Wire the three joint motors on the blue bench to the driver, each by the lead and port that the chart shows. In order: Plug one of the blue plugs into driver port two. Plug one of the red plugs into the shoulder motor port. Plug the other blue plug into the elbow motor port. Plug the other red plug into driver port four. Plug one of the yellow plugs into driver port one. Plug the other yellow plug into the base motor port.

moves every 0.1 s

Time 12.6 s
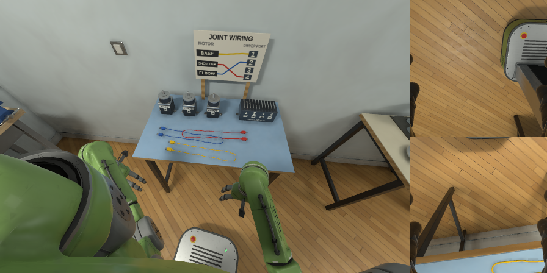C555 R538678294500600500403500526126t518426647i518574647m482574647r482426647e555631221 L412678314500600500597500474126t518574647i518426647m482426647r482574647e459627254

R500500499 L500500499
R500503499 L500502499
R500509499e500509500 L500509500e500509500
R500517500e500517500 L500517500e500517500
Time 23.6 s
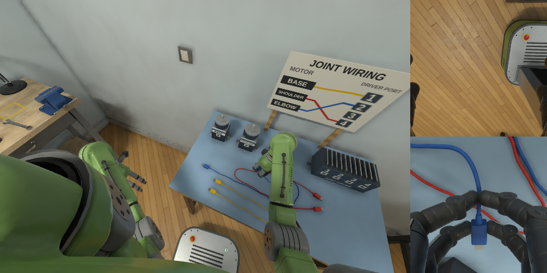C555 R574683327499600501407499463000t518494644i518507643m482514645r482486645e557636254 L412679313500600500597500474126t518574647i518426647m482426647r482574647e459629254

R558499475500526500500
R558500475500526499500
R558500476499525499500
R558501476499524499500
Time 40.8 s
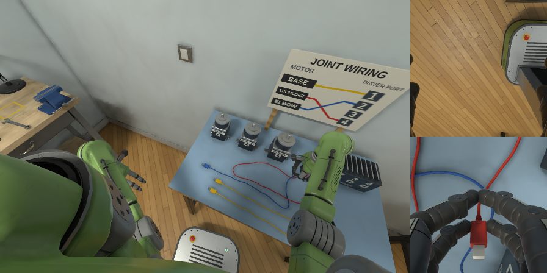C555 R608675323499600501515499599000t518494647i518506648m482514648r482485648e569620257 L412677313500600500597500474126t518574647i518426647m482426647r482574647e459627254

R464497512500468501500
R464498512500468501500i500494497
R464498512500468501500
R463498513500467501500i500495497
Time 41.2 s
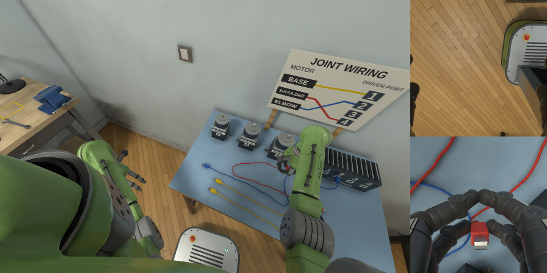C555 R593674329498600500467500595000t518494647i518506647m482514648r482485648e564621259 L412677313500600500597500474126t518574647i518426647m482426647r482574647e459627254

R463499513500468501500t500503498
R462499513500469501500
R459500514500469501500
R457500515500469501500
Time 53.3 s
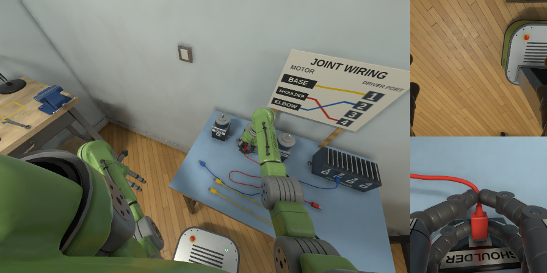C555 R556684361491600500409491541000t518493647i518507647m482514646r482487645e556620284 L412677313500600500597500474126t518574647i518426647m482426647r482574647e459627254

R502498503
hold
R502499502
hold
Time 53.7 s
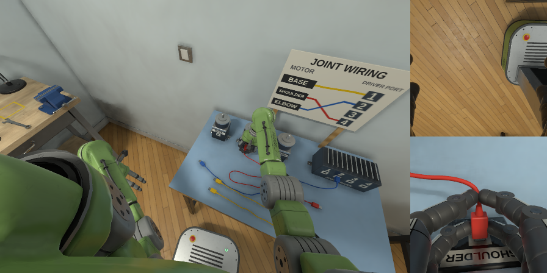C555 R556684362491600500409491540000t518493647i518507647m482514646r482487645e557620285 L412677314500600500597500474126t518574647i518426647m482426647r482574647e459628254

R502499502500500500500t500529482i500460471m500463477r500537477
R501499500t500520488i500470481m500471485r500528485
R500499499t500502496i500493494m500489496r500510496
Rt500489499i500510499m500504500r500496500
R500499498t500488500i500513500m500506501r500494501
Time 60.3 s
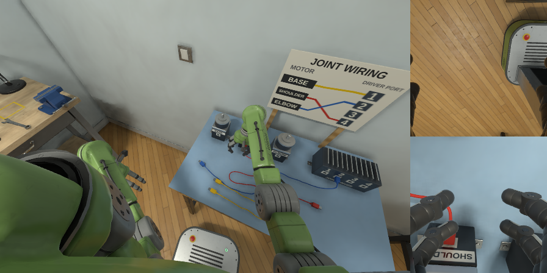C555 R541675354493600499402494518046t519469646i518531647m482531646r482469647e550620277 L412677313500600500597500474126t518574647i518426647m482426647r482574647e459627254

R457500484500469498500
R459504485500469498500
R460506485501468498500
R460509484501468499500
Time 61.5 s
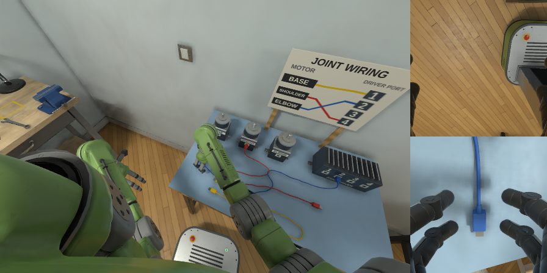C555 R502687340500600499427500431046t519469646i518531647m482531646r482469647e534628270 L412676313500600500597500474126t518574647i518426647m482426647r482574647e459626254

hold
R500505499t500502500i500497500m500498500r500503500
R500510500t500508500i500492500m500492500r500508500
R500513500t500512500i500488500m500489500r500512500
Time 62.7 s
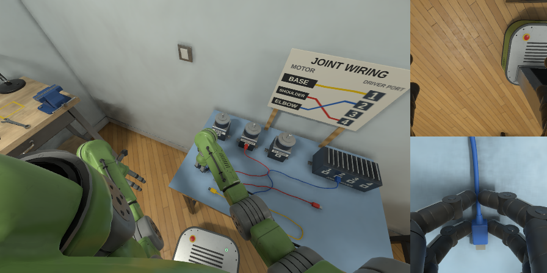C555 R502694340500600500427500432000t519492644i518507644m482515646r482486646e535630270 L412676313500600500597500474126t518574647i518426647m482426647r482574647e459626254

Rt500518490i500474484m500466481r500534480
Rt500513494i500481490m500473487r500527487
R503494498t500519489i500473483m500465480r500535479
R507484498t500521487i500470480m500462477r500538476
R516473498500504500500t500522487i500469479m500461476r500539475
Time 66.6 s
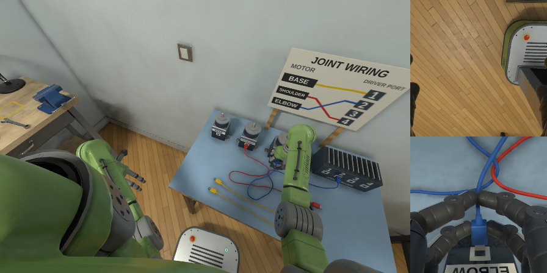C555 R591683338500600501409500542000t519493644i518505643m482514646r482486646e565627265 L412676313500600500597500474126t518574647i518426647m482426647r482574647e459626254

R504500506
R503499505
R502499504
hold
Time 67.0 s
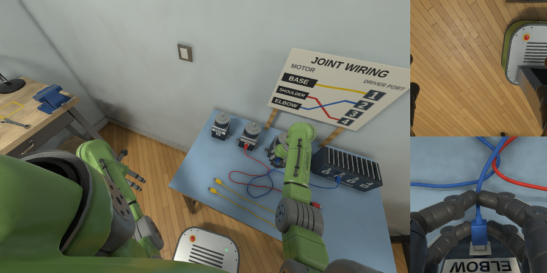C555 R592683340500600501409500542000t519493644i518505643m482514646r482486646e566626268 L412676313500600500597500474126t518574647i518426647m482426647r482574647e459626254

R501499501
hold
hold
hold
R502499503
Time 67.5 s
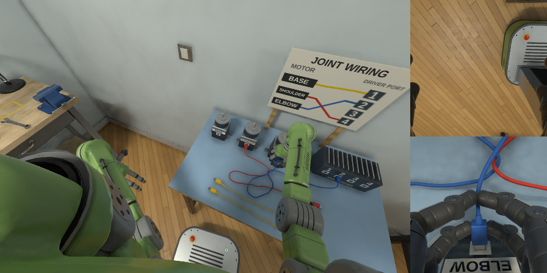C555 R593683341500600501409500542000t519493644i518505643m482514646r482486646e566626268 L412676314500600500597500474126t518574647i518426647m482426647r482574647e459626254

R503499506
R504499508
R504499509
R504498508
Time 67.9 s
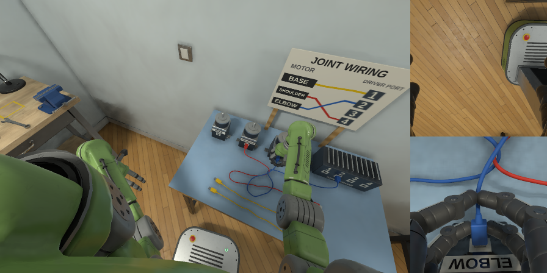C554 R594683343500600500409500542000t519493644i518505643m482514646r482486646e568626271 L412676314500600500597500474126t518574647i518426647m482426647r482574647e459626255

hold
R502500502501500500500
R501500500
R500500499
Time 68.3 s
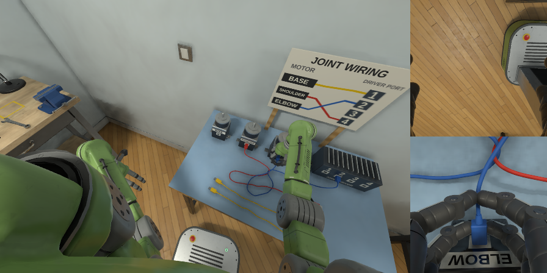C555 R594683343500600501409499542000t519493644i518505643m482514646r482486646e567626271 L412676314500600500597500474126t518574647i518426647m482426647r482574647e459626254

R500500498
hold
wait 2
Rt499518489i500474483m500466480r500535479
Rt499502497i500493495m500484492r500516492
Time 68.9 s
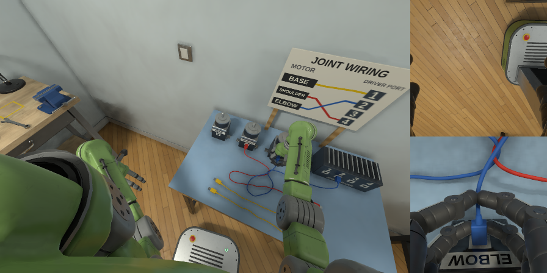C555 R593683342500600501409499542000t519493644i518505643m482514646r482486646e567626269 L412676313500600500597500474126t518574647i518426647m482426647r482574647e459626254

Rt499484502i500516502m500508500r500492500
Rt499477503i500525503m500517501r500483501
Rt500475503i500529504m500519501r500481501
Rt500487501i500518502
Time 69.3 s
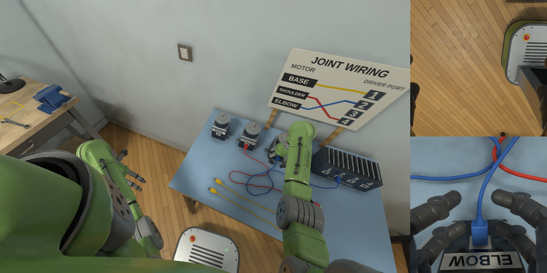C555 R593683342500600501409499542037t518472647i518525646m482526646r482474646e567626269 L412676313500600500597500474126t518574647i518426647m482426647r482574647e459626254

R499499499t500497500i500506500m500506500r500494500
Rm500501500r500499500
Rm500499500r500501500
Ri500499500
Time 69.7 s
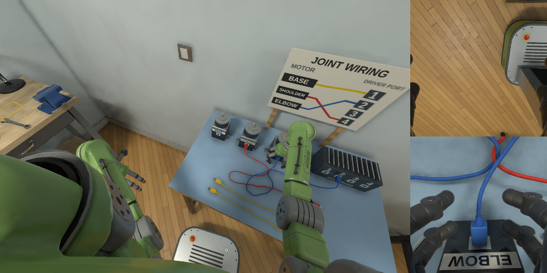C555 R593683342500600501409499542047t518469647i518532646m482532646r482468647e567626269 L412676313500600500597500474126t518574647i518426647m482426647r482574647e459626254

R500494496m500499500
R501484491
R505478483500506500500
R511478473500515500500
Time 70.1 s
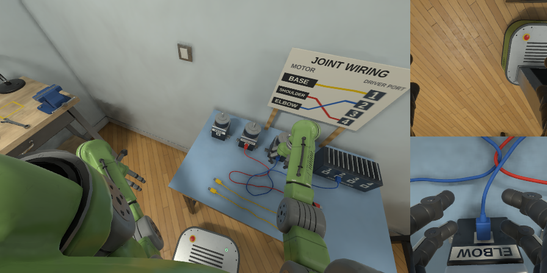C555 R594678339500600502411499545046t518469647i518531646m482532646r482469647e566625266 L412676313500600500597500474126t518574647i518426647m482426647r482574647e459626254

R516483468499524500500
R519490468499529500500
R520496470499531501500
R519499473499531501500
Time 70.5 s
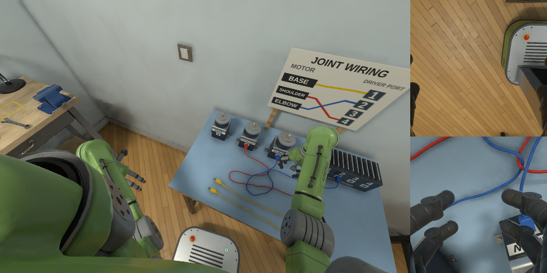C555 R601673326500600501434499576046t518469647i518531646m482531646r482469647e567623258 L412676313500600500597500474126t518574647i518426647m482426647r482574647e459626254

R518501474499531500500
R517502475499532500500
R517503475500532500500
R517505475500531500500
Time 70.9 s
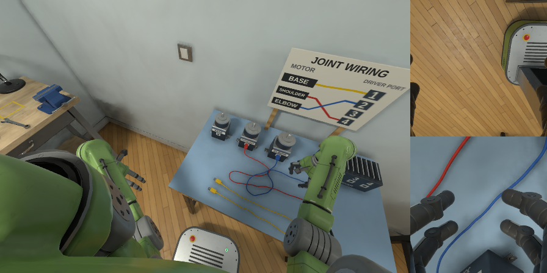C555 R609674316500600501476499597046t518469647i518531646m482531646r482469647e567622252 L412676313500600500597500474126t518574647i518426647m482426647r482574647e459626254

R516506475500530500500
R517507475499531500500
R518510474499531499500
R517513474500529499500
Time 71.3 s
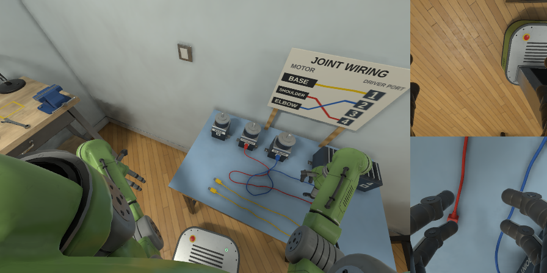C555 R617677305500600500521500598046t518469647i518531646m482531646r482469647e567622247 L412676314500600500597500474126t518574647i518426647m482426647r482574647e459626254

R516516475500525500500
R514517478500519500500
R511516483500512500500
R507513488500505500500
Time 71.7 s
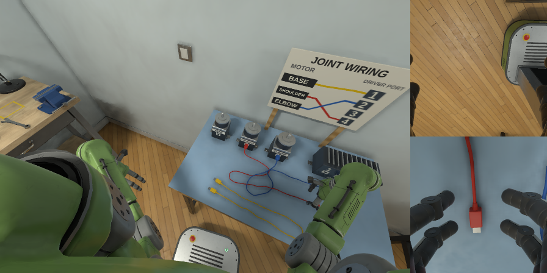C555 R623685297500600500549500587046t518469647i518531646m482531646r482469647e567624244 L412676314500600500597500474126t518574647i518426647m482426647r482574647e459626254

R503508493
R501503497500500499500
hold
hold
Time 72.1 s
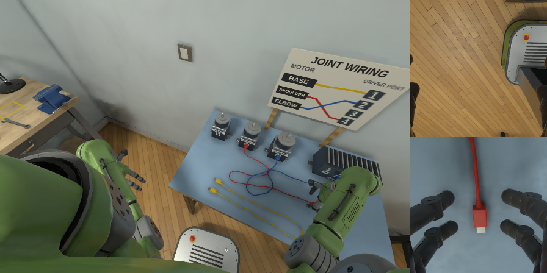C555 R624687295500600500550500587046t518469647i518531646m482531646r482469647e566625243 L412676314500600500597500474126t518574647i518426647m482426647r482574647e459626254

hold
R498504500500498500500t500506500i500495500m500495500r500506500
R497509500500496500500t500511500i500489500m500489500r500511500
R497513500500496500500t500512500i500489500m500488500r500512500
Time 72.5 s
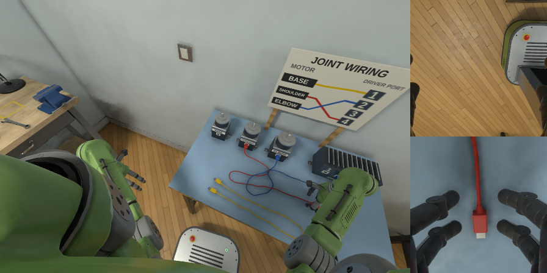C555 R623690295500600500547500588033t518476647i518525646m482525647r482475647e566626243 L412676314500600500597500474126t518574647i518426647m482426647r482574647e459626254

R499513500500497500500t500512500i500489500m500488500r500512500
R499510500i500489500m500489500r500511500
R499506500t500507498i500490497m500490497r500511497
R499503499t500502500i500499500m500499500r500502500
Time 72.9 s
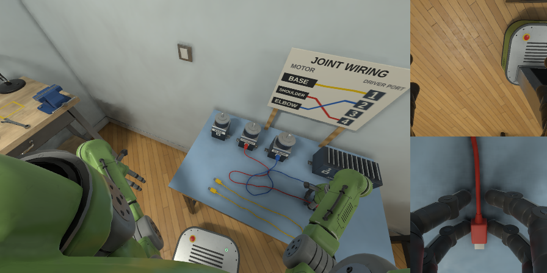C555 R623693296500600500545500589010t518487646i518513645m482515646r482485646e566628243 L412676314500600500597500474126t518574647i518426647m482426647r482574647e459626254

Rt500501500i500499500m500498499r500502499
Rt500510496i500486495m500483493r500517493
Rt500520490i500471485m500468484r500531484
Rt500525485i500465477m500461476r500539476
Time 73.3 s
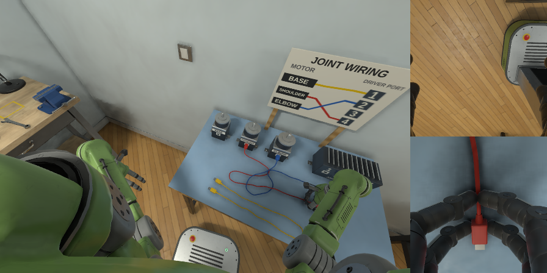C555 R623694295500600500545500589000t518493644i518506643m482514646r482486646e566628243 L412676314500600500597500474126t518574647i518426647m482426647r482574647e459626254

Rt500518490i500474484m500465481r500535480
R501498499m500467482r500534481
R504489499500498500500t500520488i500471481m500463477r500538477
R508478499500495500500t500521488i500470480m500461476r500539476
R514469498500486500500
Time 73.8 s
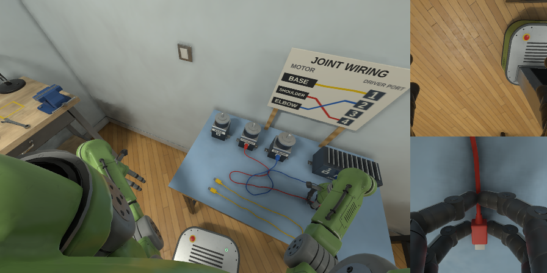C555 R624689295500600500542500591000t518493644i518506643m482514646r482487646e567626244 L412676314500600500597500474126t518574647i518426647m482426647r482574647e459626254

R520465497500478500500
R526469496500472500500
R529476496500470500500
R531483495500469500500
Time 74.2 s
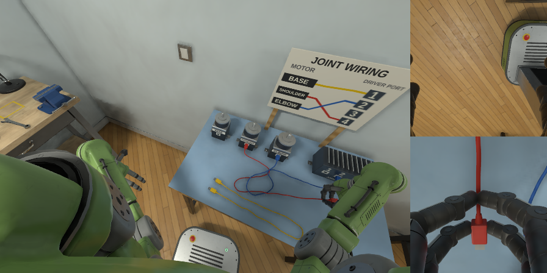C555 R635677294500600500505500600000t518493644i518506643m482514646r482487646e574622247 L412676314500600500597500474126t518574647i518426647m482426647r482574647e459626254

R532489494500469500500
R532493494500468499500
R532495494500468499500
R532496494501468499500
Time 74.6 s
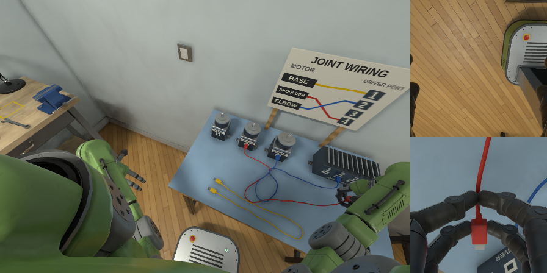C555 R648674292500600500460500592000t518493644i518506643m482514646r482487646e584621251 L412676313500600500597500474126t518574647i518426647m482426647r482574647e459626254

R533497494501468499500
R535498493500469499500
R537500494500470499500
R538504496500471499500
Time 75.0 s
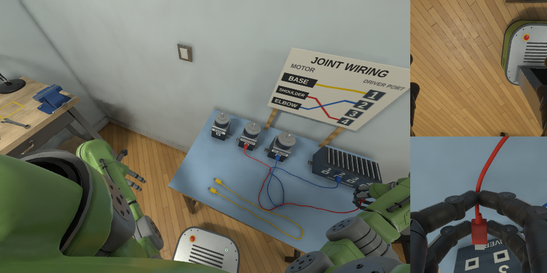C555 R663673290499600501423499564000t518493644i518506643m482514646r482487646e596619254 L412675313500600500597500474126t518574647i518426647m482426647r482574647e459626254

R538510499501474499500
R532516505501483499500
R523520510500492499500i500470480
R513517510500497498500t500521487r500540475
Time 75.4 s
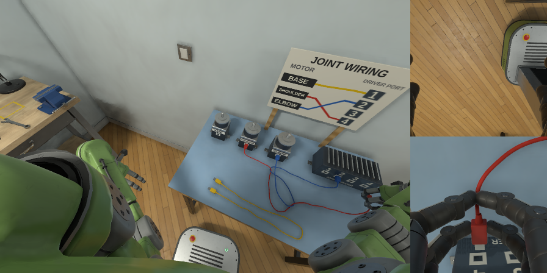C555 R677680292498600501409498542000t518492645i518505643m482514646r482486646e608614258 L412675313500600500597500474126t518574647i518426647m482426647r482574647e458626254

R506511508i500471480
R501505504
R499501501
hold
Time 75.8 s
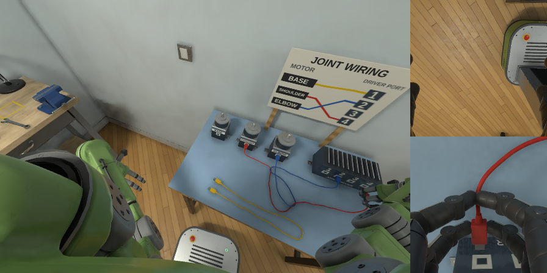C555 R679683294499600501409499541000t518493644i518505643m482514646r482487646e610614259 L412675313500600500597500474126t518574647i518426647m482426647r482574647e458626254

hold
R500499503
R500499506500500499500
R501499507
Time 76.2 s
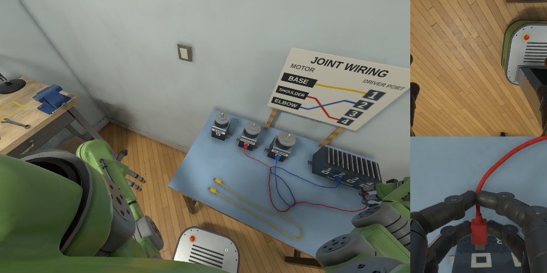C555 R679683295500600501409500541000t518493644i518505643m482514646r482487646e610613260 L412675313500600500597500474126t518574647i518426647m482426647r482574647e458626254

R501499507
R502498507
R502498508500501499500
R503498507
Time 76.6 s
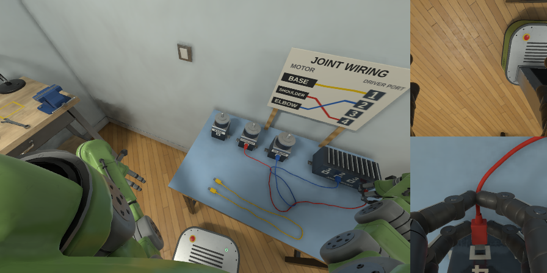C555 R681683299501600501409500542000t518493644i518505643m482514646r482487646e612611262 L412675313500600500597500474126t518574647i518426647m482426647r482574647e458626254

R502499506
R501498504
R500499503
R500499502
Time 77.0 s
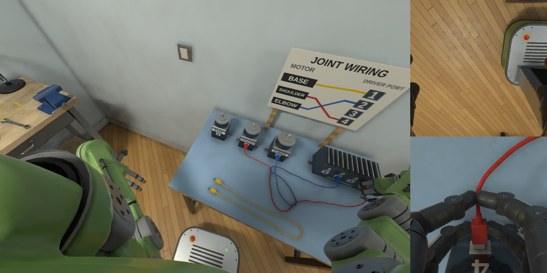C555 R682683300501600501409501542000t518493644i518505643m482514646r482487646e614609264 L412675313500600500597500474126t518574647i518426647m482426647r482574647e459626254

hold
hold
R501499503
R502498506
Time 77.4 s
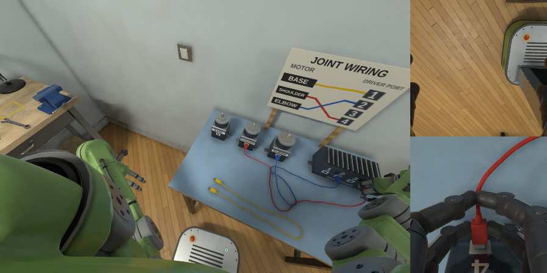C555 R682683301501600501409501542000t518493644i518505643m482514646r482487646e614609264 L412675314500600500597500474126t518574647i518426647m482426647r482574647e458626254

R503498508
R504498510
hold
hold
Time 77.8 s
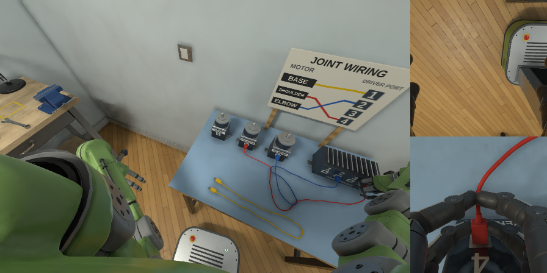C554 R683683304501600500409501542000t518493644i518505643m482514646r482487646e617605267 L412675314500600500597500474126t518574647i518426647m482426647r482574647e459626255

R501499503m500460475
R500499501
R499499499
R499499499
